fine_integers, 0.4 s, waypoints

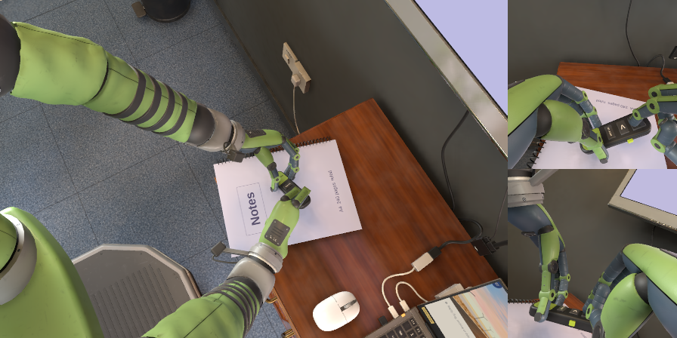R 660 -3 107, 62 35 -71, 62 34 71, 0, tips 22 48 91, 15 42 144, 6 33 81. L 654 53 74, 6 -58 -81, -98 -18 5, 28, tips 16 -21 147, 23 -64 144, 6 -65 143. Camera 485 -152 944, 14 28 -95, 88 -47 -1
66037,-286,10685,13114,22348,9264,0,2225,4754,9119,1549,4162,14429,641,3321,8079,65353,5306,7378,20358,-16729,6123,2838,1571,-2097,14685,2310,-6410,14397,617,-6459,14300

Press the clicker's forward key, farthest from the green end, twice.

66091,-329,10441,13119,22352,9252,0,2219,4732,9093,1448,4172,14332,636,3324,8071,65344,5351,7410,20336,-16712,6156,1357,1825,-5295,14477,2062,-4348,13625,534,-5390,13917
